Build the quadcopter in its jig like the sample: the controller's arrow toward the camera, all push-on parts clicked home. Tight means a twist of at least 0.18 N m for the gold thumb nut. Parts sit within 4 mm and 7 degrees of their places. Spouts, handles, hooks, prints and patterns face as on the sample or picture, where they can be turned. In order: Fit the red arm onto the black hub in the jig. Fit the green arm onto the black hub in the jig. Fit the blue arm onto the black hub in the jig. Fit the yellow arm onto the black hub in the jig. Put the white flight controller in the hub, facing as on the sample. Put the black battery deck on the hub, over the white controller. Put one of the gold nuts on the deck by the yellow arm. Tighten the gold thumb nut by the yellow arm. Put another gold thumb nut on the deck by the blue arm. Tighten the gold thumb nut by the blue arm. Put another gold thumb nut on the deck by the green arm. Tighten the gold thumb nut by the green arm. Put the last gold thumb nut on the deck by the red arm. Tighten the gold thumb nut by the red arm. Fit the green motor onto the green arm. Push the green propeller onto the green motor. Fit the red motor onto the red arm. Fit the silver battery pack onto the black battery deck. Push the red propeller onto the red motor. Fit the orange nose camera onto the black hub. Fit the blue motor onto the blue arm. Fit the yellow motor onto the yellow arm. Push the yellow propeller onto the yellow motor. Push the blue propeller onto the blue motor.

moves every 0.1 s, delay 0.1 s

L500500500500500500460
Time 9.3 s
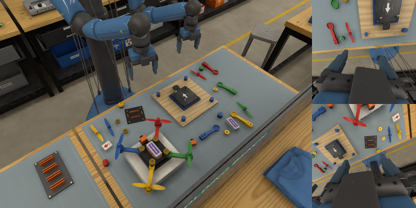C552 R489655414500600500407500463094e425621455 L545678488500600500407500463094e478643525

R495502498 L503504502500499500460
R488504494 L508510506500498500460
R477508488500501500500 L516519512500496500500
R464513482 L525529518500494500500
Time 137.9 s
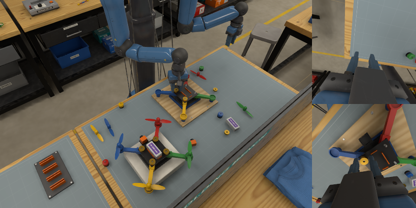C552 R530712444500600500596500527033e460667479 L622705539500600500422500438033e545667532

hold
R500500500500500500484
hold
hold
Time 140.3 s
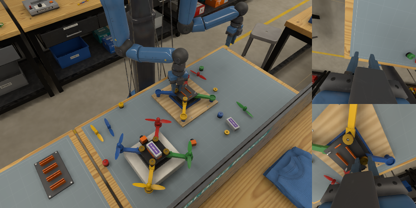C552 R530712444500600500400500493024e460667479 L622705539500600500422500438033e545667532

R499499500500552500500
R500499501500552500500
R500499501500553500500
R500499500500553500500
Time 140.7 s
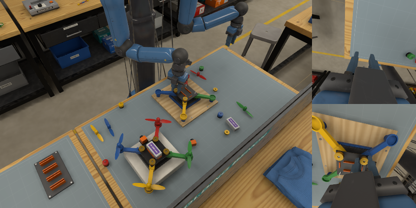C552 R530712444500600500426500567024e460667479 L622705539500600500422500438033e545667532

R499499500500552500500
R499499501500552500500
R500499501500552500500
R500499501500549500500
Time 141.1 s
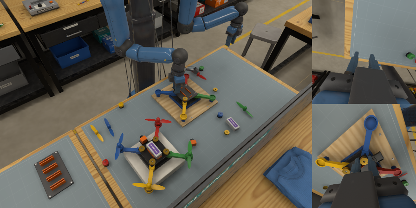C552 R530712444500600500497500600024e460667479 L622705539500600500422500438033e545667532

R500499501500530500500
R500499501500510500500
R500499501500502500500
hold
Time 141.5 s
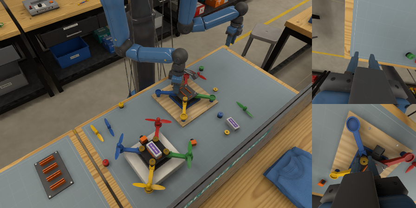C552 R530712444500600500524500597024e460667479 L622705539500600500422500438033e545667532

hold
R499499501500499500510
R499499500500499500509
hold
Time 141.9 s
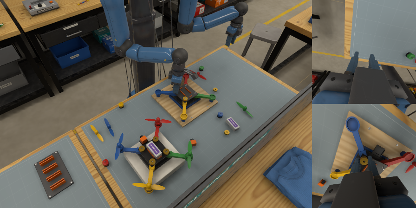C552 R530712444500600500524500597030e460667479 L622705539500600500422500438033e545667532

hold
R500500500500497500500
R500500500500478500500
R500500500500458500500
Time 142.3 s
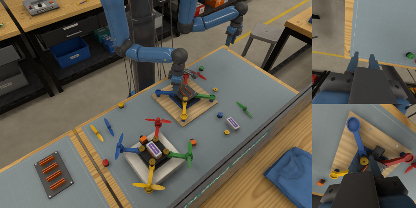C552 R530712444500600500509500600033e460667479 L622705539500600500422500438033e545667532

R500500500500449500500
R500499500500448500500
R500499500500448500500
R500499500500447500500
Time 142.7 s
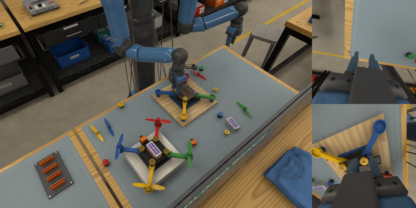C552 R530712444500600500436500577033e460667479 L622705539500600500422500438033e545667532

R500500500500447500500
R500500500500448500500
R500500500500448500500
R500500500500448500500
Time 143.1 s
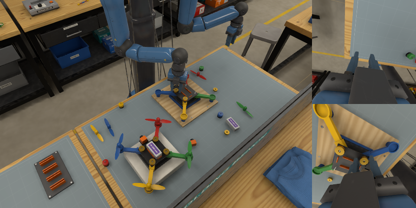C552 R530712444500600500400500507033e460667479 L622705539500600500422500438033e545667532

R500500500500448500500
R500500500500447500500
R500499500500447500500
R500499500500448500500
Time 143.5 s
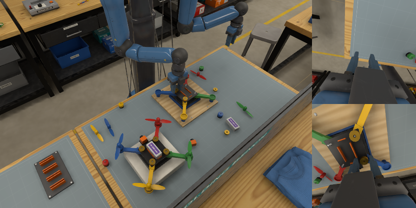C552 R530712444500600500426500433033e460667479 L622705539500600500422500438033e545667532

R500500500500448500500
R500500500500448500500
R500500500500448500500
R500500500500448500500
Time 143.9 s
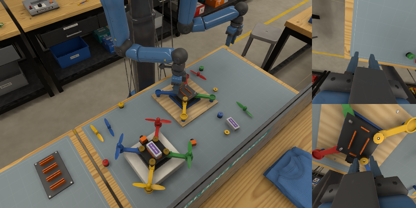C552 R530712444500600500497500400033e460667479 L622705539500600500422500438033e545667532

R500500500499447500500
R500499500499447500500
R499499501500448500500
R500500500500448500500
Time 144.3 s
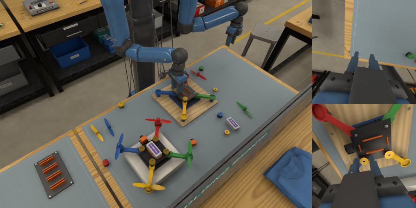C552 R530712444500600500570500429033e460667479 L622705539500600500422500438033e545667532

R500500500500447500500
R500500500500448500500
R500500500500448500500
R500500500500451500500
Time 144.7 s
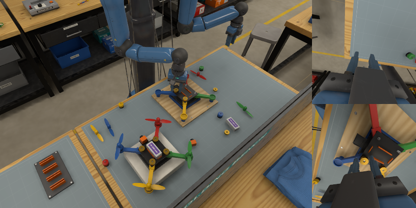C552 R530712444500600500600500501033e460667479 L622705539500600500422500438033e545667532

R500499500500470500500
R500499500500490500500
hold
hold
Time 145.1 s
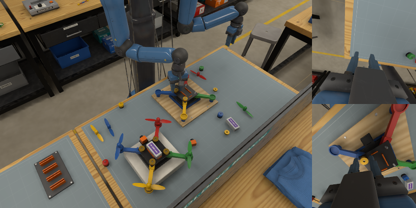C552 R530712444500600500596500528033e460667479 L622705539500600500422500438033e545667532

R500500500500500500484
hold
hold
hold
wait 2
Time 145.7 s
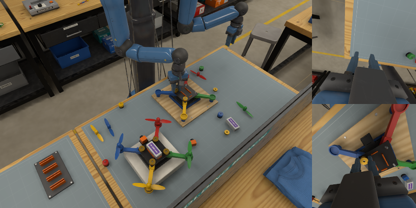C552 R530712444500600500596500528024e460667479 L622705539500600500422500438033e545667532

R499500500500512500491
R499500500499534500500
R500500500499548500500
R500500501500552500500
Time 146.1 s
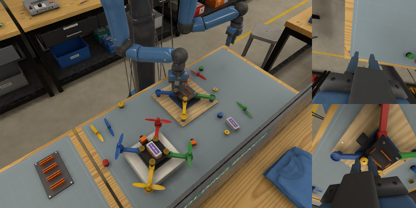C552 R530712444500600499600500494024e460667479 L622705539500600500422500438033e545667532

R500500501500552500500
R500500501500552500500
R500500501501553500500
R500500501500553499500
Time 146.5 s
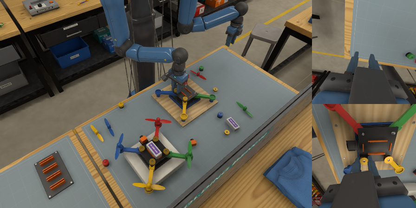C552 R530712444500600500557500418024e460667479 L622705539500600500422500438033e545667532

R500500500500552500500
R500500500500552500500
R500500500500552500500
R500500501500553500500
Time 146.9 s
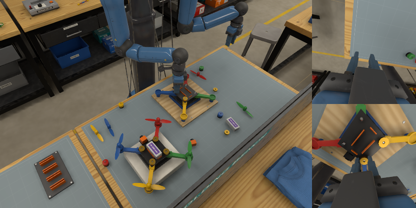C552 R530712444499600500481500402024e460667479 L622705539500600500422500438033e545667532

R500500501500553500500
R500500500500552500500
R499500500500552500500
R500500500500552500500
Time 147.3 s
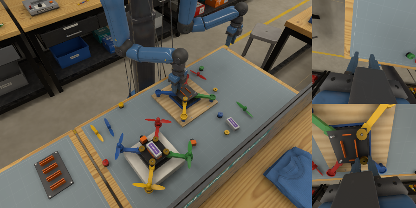C552 R530712444500600500416500446024e460667479 L622705539500600500422500438033e545667532

R500500500500552500500
R499500500500553500500
R500500500500553500500
R500500500500553500500
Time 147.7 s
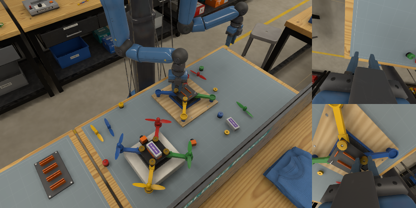C552 R530712444500600500403500523024e460667479 L622705539500600500422500438033e545667532

R500500500500552500500
R500500500500552500500
R500500500500552500500
R500500500500553500500
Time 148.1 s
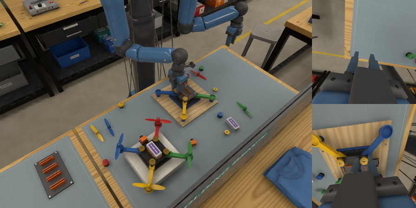C552 R530712444500600500449500586024e460667479 L622705539500600500422500438033e545667532

R499500500500553500500
R499500500500552500500
R499500500500540500500
R500500500500519500500
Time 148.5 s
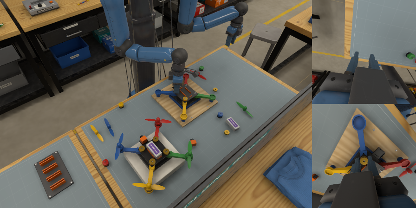C552 R530712444501600500519500598024e460667479 L622705539500600500422500438033e545667532

R500500500500505500500
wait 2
R500500500500500500510
R499500500500500500509
hold
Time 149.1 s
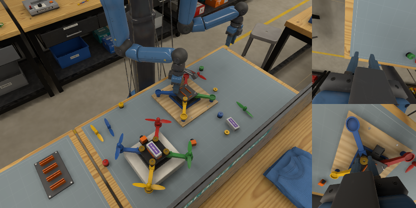C552 R530712444501600500524500597024e460667479 L622705539500600500422500438033e545667532

hold
hold
hold
R501500500500488500500
R501499500500467500500
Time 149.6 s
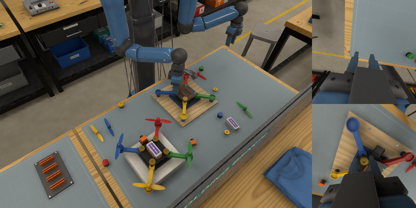C552 R530712444501600500521500598033e460667479 L622705539500600500422500438033e545667532

R500499500500452500500
R500500500500448500500
R500500501500448500500
R500499500500448500500
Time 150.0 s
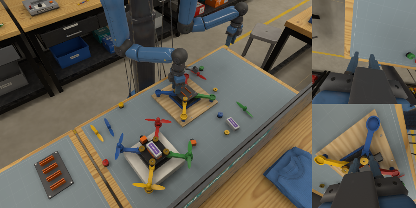C552 R530712444500600500452500588033e460667479 L622705539500600500422500438033e545667532

R499500500500447500500
R500500500500447500500
R500500500500448500500
R500500500500448500500
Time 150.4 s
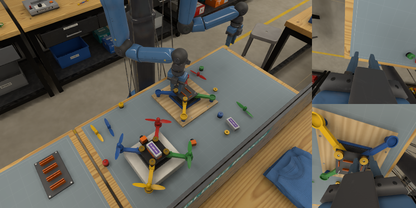C552 R530712444500600501404500527033e460667479 L622705539500600500422500438033e545667532

R499500500500447500500
R500499500499447500500
R500499500499448500500
R500500500500448500500
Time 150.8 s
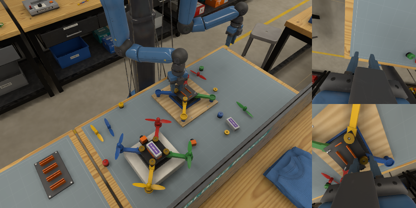C552 R530712444500600500414500449033e460667479 L622705539500600500422500438033e545667532

R500500500500448500500
R500500500500448500500
R500500500500447500500
R500500500500447500500
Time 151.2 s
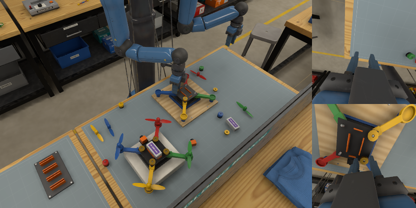C552 R530712444500600500478500403033e460667479 L622705539500600500422500438033e545667532

R500500500500448500500
R500499500500448500500
R500499500499448500500
R500500500499448500500
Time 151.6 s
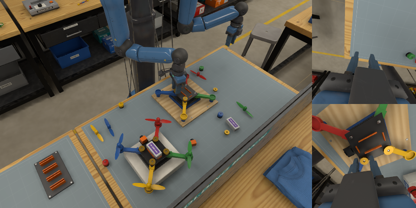C552 R530712444500600500555500416033e460667479 L622705539500600500422500438033e545667532

R500500501500448500500
R500500500500447500500
R500500500500447500500
R500500500500448500500
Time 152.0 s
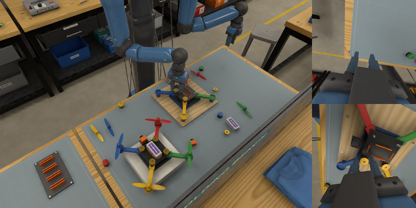C552 R530712444500600500598500482033e460667479 L622705539500600500422500438033e545667532

R500499500500460500500
R500499500500481500500
R500500500
hold
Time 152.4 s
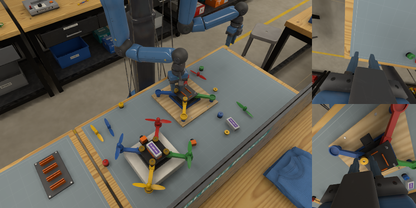C552 R530712444500600500596500528033e460667479 L622705539500600500422500438033e545667532

hold
R499500500500500500484
hold
hold
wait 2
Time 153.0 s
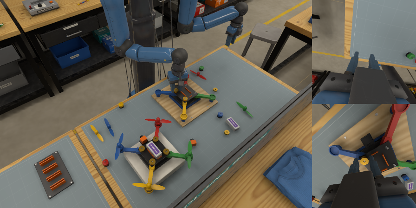C552 R530712444500600500596500528026e460667479 L622705539500600500422500438033e545667532

hold
R500499500500512500500
R500500500500533500493
R500500500500548500504
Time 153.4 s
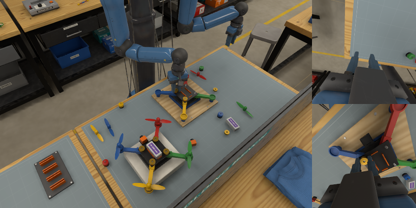C552 R530712444500600500599500514023e460667479 L622705539500600500422500438033e545667532

R500500500500552500500
R500500500500552500500
R500500500500552500500
R500500500500553500500
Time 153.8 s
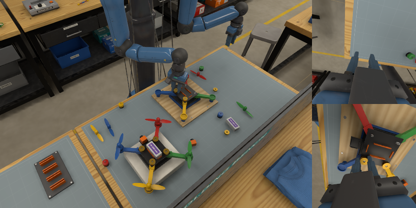C552 R530712444500600500580500439023e460667479 L622705539500600500422500438033e545667532

R499500500500553500500
R499500501500552500500
R499500501500552500500
R499500501500552500500
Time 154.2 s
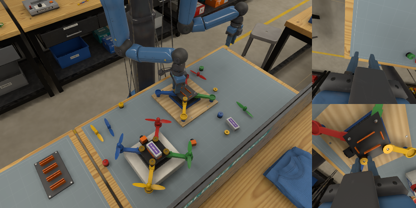C552 R530712444500600500511500401023e460667479 L622705539500600500422500438033e545667532

R499500501501553500500
R500500501501553500500
R500500501500552500500
R499500501500552500500
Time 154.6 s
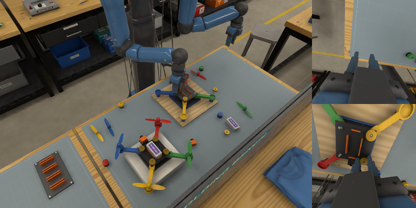C552 R530712444500600500436500423023e460667479 L622705539500600500422500438033e545667532

R499500501501553500500
R500500501501553500500
R500499501500552500500
R500499501500552500500
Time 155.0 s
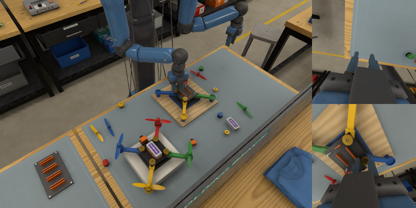C552 R530712444500600500400500493023e460667479 L622705539500600500422500438033e545667532

R500499501500553500500
R500499501500553500500
R500499501500552500500
R500499501500552499500
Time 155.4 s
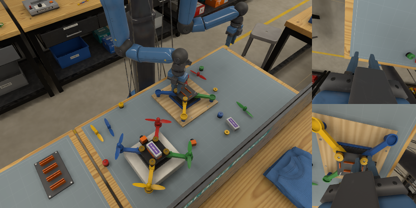C552 R530712444500600500426500567023e460667479 L622705539500600500422500438033e545667532

R500499501500553499500
R500499500500553500500
R500499500500552500500
R500499500500540500500
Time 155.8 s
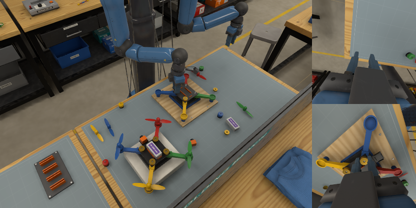C552 R530712444500600500497500600023e460667479 L622705539500600500422500438033e545667532

R500499500500519500500
hold
hold
hold
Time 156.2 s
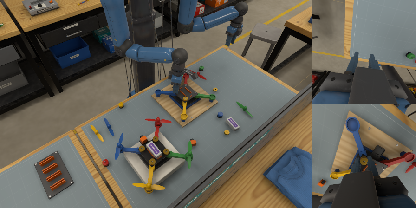C552 R530712444500600500523500597023e460667479 L622705539500600500422500438033e545667532

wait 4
R500499500500500500510
hold
hold
hold
R500500500500488500500
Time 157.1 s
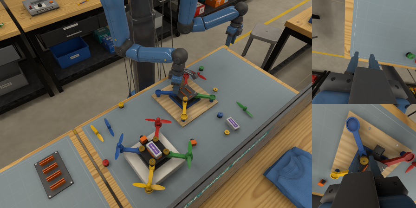C552 R530712444500600500524500597033e460667479 L622705539500600500422500438033e545667532

R500500500500467500500
R500499500500453500500
R500499501500448500500
R499500501500447500500
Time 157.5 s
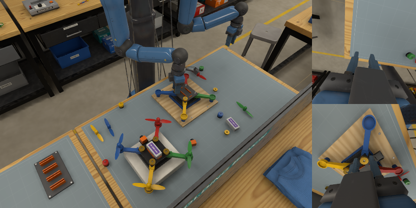C552 R530712444500600500461500592033e460667479 L622705539500600500422500438033e545667532

R499500500500448500500
R500500500500448500500
R500499500500447500500
R500500500500447500500
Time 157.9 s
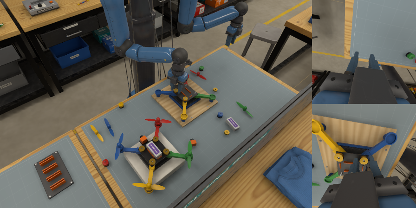C552 R530712444500600500407500536033e460667479 L622705539500600500422500438033e545667532

R500500500500448500500
R500500500500448500500
R500499500500448500500
R500499500500448500500
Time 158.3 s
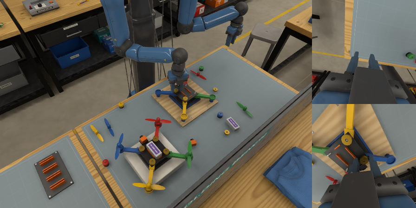C552 R530712444500600500409500458033e460667479 L622705539500600500422500438033e545667532

R500500500500447500500
R500500500500447500500
R500500500500448500500
R500500500500448500500
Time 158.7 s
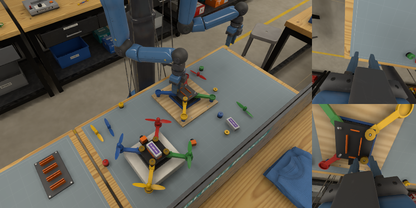C552 R530712444500600500468500405033e460667479 L622705539500600500422500438033e545667532

R500500500500448500500
R500500500499448500500
R499500500499448500500
R499499500500447500500
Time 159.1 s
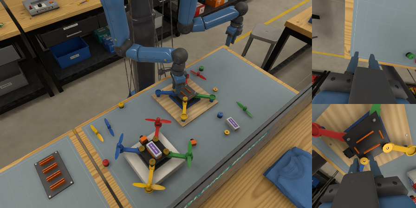C552 R530712444500600500546500411033e460667479 L622705539500600500422500438033e545667532

R500499500500447500500
R501500500500448500500
R500500500500448500500
R500500500500448500500
